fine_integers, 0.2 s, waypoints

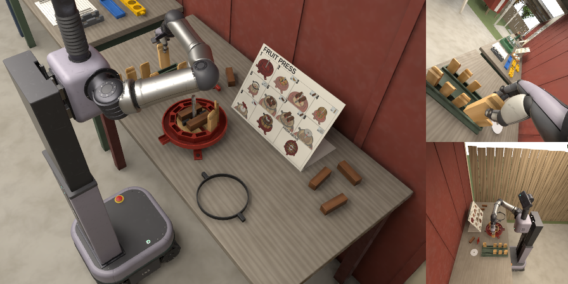R 387 89 271, 0 0 -100, 9 100 0, 11, tips 13 27 104, 21 50 106, 5 51 105, -8 36 47. Base. Camera -221 -1059 1245, 38 52 -77, 81 -59 0
38650,8872,27097,1387,31379,54,1084,1267,2735,10449,2062,5040,10567,547,5119,10502,-831,3589,4716,0,0,0

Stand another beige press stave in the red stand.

35167,3429,28652,2075,31396,-48,0,1473,4511,9802,1871,4072,10204,493,4351,10157,-826,3515,4790,-3,-3,2
